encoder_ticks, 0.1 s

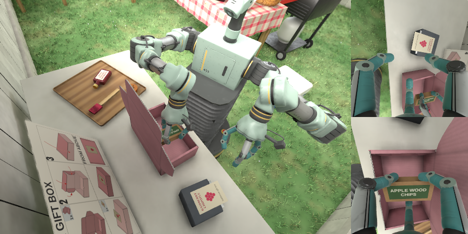R joints 106 7 -82 77 -125 111 -92, 563 46 914, 24 12 -96, 60 -80 5, 62, tips 0 -36 146, 29 13 145, -43 23 147. L joints 106 49 -71 108 -144 135 18, 520 278 975, 44 6 -90, 88 20 44, 76, tips 0 46 146, 40 -23 146, -40 -23 146. Torso joints 150. Base. Camera 883 211 1534, -53 -26 -81, -56 82 10
3249,2128,1111,2926,631,3315,998,62,0,-36,146,29,13,145,-43,23,147,3259,2609,1245,3279,406,3579,2258,76,0,46,146,40,-23,146,-40,-23,146,150,0,0,2048

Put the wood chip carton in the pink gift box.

3248,2129,1111,2928,631,3314,998,47,0,-26,144,15,15,141,-18,6,140,3258,2610,1245,3279,406,3579,2257,76,0,46,146,40,-23,146,-40,-23,146,150,0,0,2048
